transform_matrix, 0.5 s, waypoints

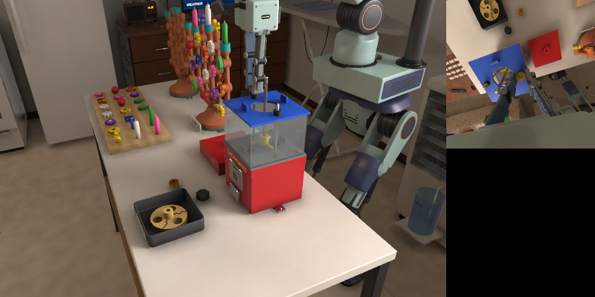R 534 127 276, 1 0 -100, -23 -97 0, 23. Base. Camera 1033 771 578, -46 -73 -51, -84 55 -3
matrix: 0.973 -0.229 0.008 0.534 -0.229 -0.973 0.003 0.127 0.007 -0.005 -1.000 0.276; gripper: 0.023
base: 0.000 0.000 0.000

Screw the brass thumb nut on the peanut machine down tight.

matrix: 0.385 -0.923 0.009 0.534 -0.923 -0.385 0.007 0.127 -0.003 -0.011 -1.000 0.276; gripper: 0.012
